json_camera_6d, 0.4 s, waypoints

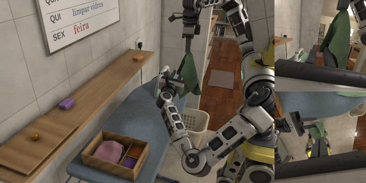R 232 -192 1036, 4 83 56, 30 -54 78, 2. L 196 -88 1102, 39 -61 69, 92 24 -31, 21. Base. Camera 1653, -2 -87 -50
{"right": {"position": [0.232, -0.192, 1.036], "rotation": [-0.953, -0.133, 0.273, 0.301, -0.544, 0.783], "gripper": 0.002}, "left": {"position": [0.196, -0.088, 1.102], "rotation": [-0.018, -0.754, -0.656, 0.920, 0.244, -0.306], "gripper": 0.021}, "base": [0.000, 0.000, 0.000]}

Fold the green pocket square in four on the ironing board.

{"right": {"position": [0.231, -0.192, 1.036], "rotation": [-0.952, -0.134, 0.274, 0.301, -0.544, 0.783], "gripper": 0.003}, "left": {"position": [0.198, -0.088, 1.103], "rotation": [-0.018, -0.754, -0.656, 0.920, 0.244, -0.305], "gripper": 0.011}, "base": [0.000, 0.000, 0.000]}
